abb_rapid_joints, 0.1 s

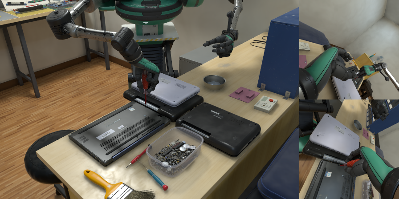R joints 76 36 -74 89 97 -76 -70, 492 -68 101, 13 -8 -99, -41 90 -13, 10, tips 16 33 124, 24 59 125, 6 56 125, -10 43 56, -22 42 51. L joints -66 59 31 138 41 22 95, 363 211 207, 37 -93 -2, -93 -36 -3, 42, tips 15 -18 124, 23 -75 126, 6 -75 125, -10 -40 66, -21 -39 60. Torso joints 228. Base. Camera 1373 -137 584, -85 8 -51, 11 99 -2
T_ROB_R: MoveAbsJ [75.7,36.3,-73.6,88.7,97.4,-75.9,-69.6], vmax, fine, tool0;
T_ROB_R: g_MoveTo 9.5;
T_ROB_R: Set_thumb [16.4,32.8,124.3];
T_ROB_R: Set_index [23.5,58.6,125.4];
T_ROB_R: Set_middle [6.2,56.1,124.8];
T_ROB_R: Set_ring [-9.8,43.5,55.8];
T_ROB_R: Set_little [-21.6,42.3,50.5];
T_ROB_L: MoveAbsJ [-66.2,58.5,31.3,137.6,41.0,22.1,94.8], vmax, fine, tool0;
T_ROB_L: g_MoveTo 41.8;
T_ROB_L: Set_thumb [14.5,-18.1,124.5];
T_ROB_L: Set_index [23.2,-74.8,125.6];
T_ROB_L: Set_middle [5.9,-74.9,125.4];
T_ROB_L: Set_ring [-10.2,-40.4,66.1];
T_ROB_L: Set_little [-21.4,-38.8,59.6];
Set_torso [227.8];
Set_base [0.0,0.0,0.0];

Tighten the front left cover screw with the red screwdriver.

T_ROB_R: MoveAbsJ [75.2,36.6,-73.7,89.2,97.1,-75.4,-69.5], vmax, fine, tool0;
T_ROB_R: g_MoveTo 0.6;
T_ROB_R: Set_thumb [16.5,52.3,116.8];
T_ROB_R: Set_index [21.5,46.6,120.9];
T_ROB_R: Set_middle [6.2,50.6,122.3];
T_ROB_R: Set_ring [-9.9,43.6,55.7];
T_ROB_R: Set_little [-21.2,42.4,50.5];
T_ROB_L: g_MoveTo 42.0;
T_ROB_L: Set_thumb [14.6,-18.2,124.5];
T_ROB_L: Set_index [23.2,-74.9,125.5];
T_ROB_L: Set_middle [5.9,-75.0,125.4];
T_ROB_L: Set_ring [-10.2,-40.5,65.6];
T_ROB_L: Set_little [-21.1,-38.8,59.6];
